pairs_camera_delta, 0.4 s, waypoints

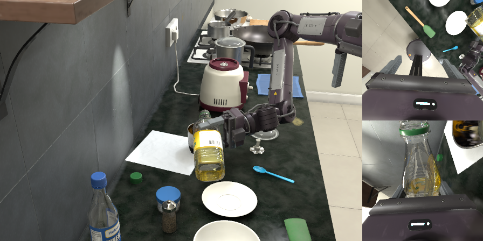R 66 50 1165, -93 27 -25, 8 81 58, 73. L 365 -60 805, 0 88 48, -56 -39 73, 110. Camera 1635, 0 -88 -48

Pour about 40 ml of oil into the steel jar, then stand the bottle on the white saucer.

R: position x=+1 y=-21 z=-16 rotation rx=+7.2 ry=+0.0 rz=+0.2 grip=-5 | L: position x=+0 y=+0 z=+0 rotation rx=+0.0 ry=+0.0 rz=+0.1
